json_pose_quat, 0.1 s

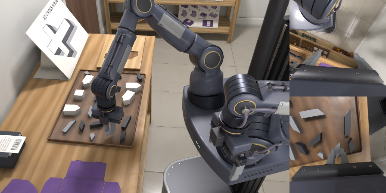R 488 -98 53, 0 0 -100, -85 53 0, 16. L 230 280 296, 0 0 -100, 0 100 0, 110. Base. Camera 534 646 930, -18 -70 -69, -97 26 -1
{"right": {"position": [0.488, -0.098, 0.053], "rotation": [0.000, 0.487, -0.873, 0.000], "gripper": 0.016}, "left": {"position": [0.230, 0.280, 0.296], "rotation": [0.001, 0.000, -1.000, 0.000], "gripper": 0.110}, "base": [0.000, 0.000, 0.000]}

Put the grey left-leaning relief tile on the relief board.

{"right": {"position": [0.481, -0.116, 0.068], "rotation": [0.001, 0.491, -0.871, 0.000], "gripper": 0.009}}
